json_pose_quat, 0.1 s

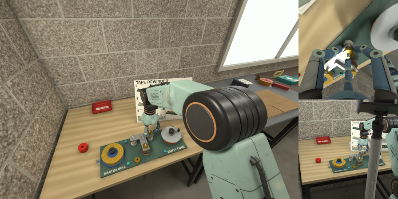R 510 174 72, 0 0 -100, -84 -54 0, 35, tips 0 -26 146, 22 13 147, -23 13 146. Base. Camera 65 205 619, 81 -5 -58, -6 -100 0
{"arm": {"position": [0.510, 0.174, 0.072], "rotation": [0.002, 0.878, -0.479, -0.001], "gripper": 0.035, "thumb": [0.000, -0.026, 0.146], "index": [0.022, 0.013, 0.147], "middle": [-0.023, 0.013, 0.146]}, "base": [0.000, 0.000, 0.000]}

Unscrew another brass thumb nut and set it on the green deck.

{"arm": {"position": [0.510, 0.173, 0.072], "rotation": [0.003, 0.876, -0.482, -0.001], "index": [0.021, 0.012, 0.146]}}
